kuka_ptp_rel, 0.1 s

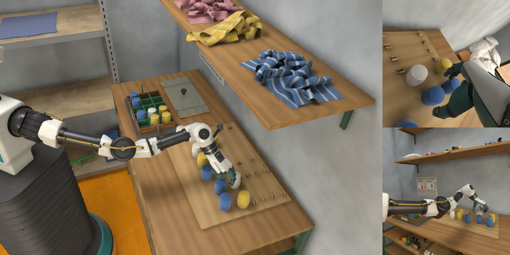R joints 41 65 40 14 -80 62, 278 -855 113, 0 0 -100, -28 -96 0, 76, tips 15 1 125, 24 92 126, 6 92 126, -10 40 66, -21 39 60. Torso joints 320. Base. Camera -551 -1086 1116, 69 31 -65, 41 -91 0

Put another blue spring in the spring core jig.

PTP_REL {A1 -0.81, A2 -0.42, A3 -0.68, A4 0.19, A5 1.20, A6 0.51}
GRIP(68.3)
